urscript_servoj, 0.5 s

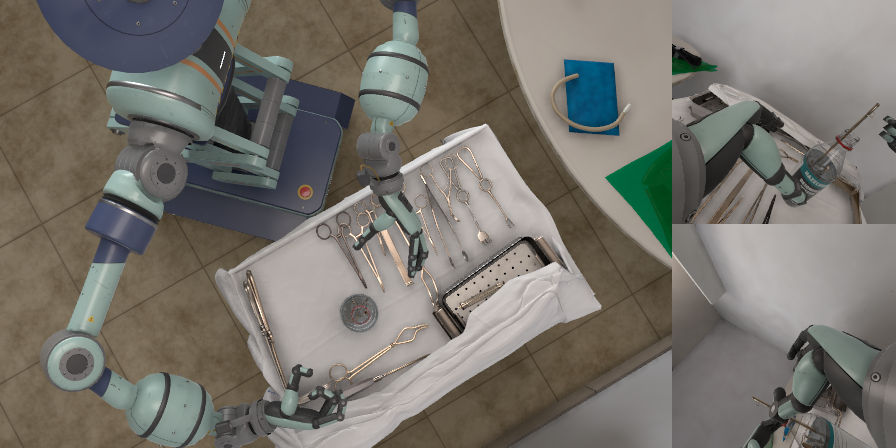R joints 46 102 -75 93 47 61 137, 450 -504 281, 29 93 22, 94 -32 12, 32, tips 16 14 108, 16 79 109, 7 43 74, -10 41 66. L joints 84 7 -90 97 34 -37 126, 503 -264 189, -15 -85 -51, -98 18 0, 96, tips 15 12 123, 21 -105 125, 4 -106 126, -12 -107 121. Torso joints 320. Camera 421 -332 1525, -2 8 -100, 97 26 0
servoj([0.8099, 1.7888, -1.3054, 1.6312, 0.8205, 1.0573, 2.3864]) # right
rq_move(171) # right
set_thumb([0.016, 0.014, 0.108]) # right
set_index([0.016, 0.079, 0.109]) # right
set_middle([0.007, 0.043, 0.074]) # right
set_ring([-0.010, 0.041, 0.066]) # right
servoj([1.4675, 0.1279, -1.5774, 1.6875, 0.5946, -0.6544, 2.2015]) # left
rq_move(0) # left
set_thumb([0.015, 0.012, 0.123]) # left
set_index([0.021, -0.105, 0.125]) # left
set_middle([0.004, -0.106, 0.126]) # left
set_ring([-0.012, -0.107, 0.121]) # left
set_torso([0.320])

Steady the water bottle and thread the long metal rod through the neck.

halt
